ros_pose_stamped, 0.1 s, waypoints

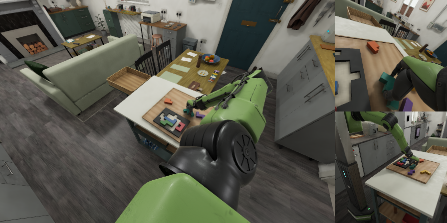R 296 -601 54, 8 8 -99, 70 -71 0, 26, tips 15 17 124, 15 73 125, 6 44 65, -10 41 57. Base. Head -53 52. Camera 95 -62 743, 37 -50 -79, -80 -60 0
pose: {position: {x: 0.2955, y: -0.6014, z: 0.0536}, orientation: {x: -0.924, y: -0.378, z: -0.049, w: 0.021}}
gripper: {position: 0.0262}
thumb: {thumb_x: 0.0152, thumb_y: 0.0173, thumb_z: 0.1243}
index: {index_x: 0.0154, index_y: 0.0732, index_z: 0.1253}
middle: {middle_x: 0.0064, middle_y: 0.0437, middle_z: 0.0649}
ring: {ring_x: -0.0099, ring_y: 0.0414, ring_z: 0.0570}
base: {forward: 0.0000, left: 0.0000, turn_left: 0.000}
head: {pan: -0.930, tilt: 0.902}

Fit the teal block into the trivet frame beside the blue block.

pose: {position: {x: 0.2947, y: -0.6006, z: 0.0717}, orientation: {x: -0.924, y: -0.378, z: -0.049, w: 0.021}}
gripper: {position: 0.0116}
thumb: {thumb_x: 0.0162, thumb_y: 0.0319, thumb_z: 0.1222}
index: {index_x: 0.0162, index_y: 0.0594, index_z: 0.1232}
middle: {middle_x: 0.0063, middle_y: 0.0448, middle_z: 0.0629}
ring: {ring_x: -0.0099, ring_y: 0.0415, ring_z: 0.0565}
head: {pan: -0.919, tilt: 0.901}
